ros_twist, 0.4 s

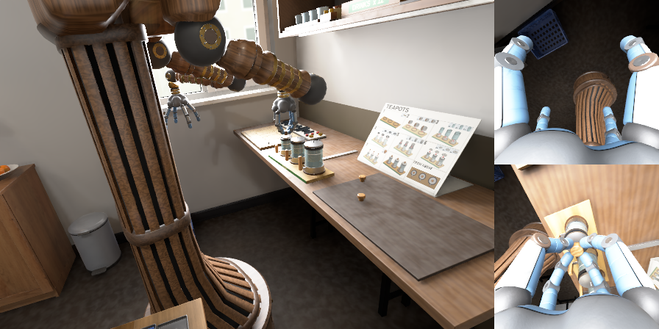R 665 179 154, -1 0 -100, 25 -97 0, 26, tips 0 -22 177, 23 -1 178, 0 23 178, -23 0 178. L 268 688 209, 0 0 -100, 100 7 0, 195, tips 0 110 179, 110 0 179, 0 -110 179, -110 0 179. Base. Camera -200 -908 570, 45 80 -39, 84 -52 -12

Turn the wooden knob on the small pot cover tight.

right_twist: {linear: {x: -0.002, y: 0.000, z: 0.003}, angular: {x: 0.00, y: 0.00, z: 1.16}}
right_gripper: {position: 0.037}
right_thumb: {thumb_x: 0.000, thumb_y: -0.010, thumb_z: 0.002}
right_index: {index_x: 0.010, index_y: 0.003, index_z: 0.002}
right_middle: {middle_x: 0.000, middle_y: 0.006, middle_z: 0.001}
right_ring: {ring_x: -0.006, ring_y: 0.000, ring_z: 0.001}
left_twist: {linear: {x: 0.000, y: 0.000, z: 0.000}, angular: {x: 0.00, y: 0.00, z: 0.00}}
left_gripper: {position: 0.195}
left_thumb: {thumb_x: 0.000, thumb_y: 0.000, thumb_z: 0.000}
left_index: {index_x: 0.000, index_y: 0.000, index_z: 0.000}
left_middle: {middle_x: 0.000, middle_y: 0.000, middle_z: 0.000}
left_ring: {ring_x: 0.000, ring_y: 0.000, ring_z: 0.000}
cmd_vel: {linear: {x: 0.000, y: 0.000}, angular: {z: 0.000}}
